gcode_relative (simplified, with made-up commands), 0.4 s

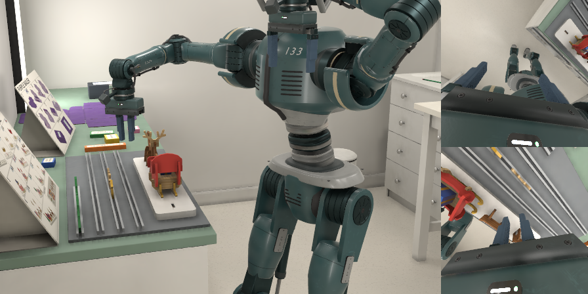R 343 -430 158, -1 1 -100, 53 -85 -2, 22. L 236 166 431, 0 0 -100, 0 -100 0, 110. Base. Camera 1205 1122 620, -60 -75 -27, -78 62 -1

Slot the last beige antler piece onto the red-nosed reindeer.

T1 G91 G1 X54.7 Y-7.1 Z-58.8 A-0.1 B-0.1 C28.9 S21.7
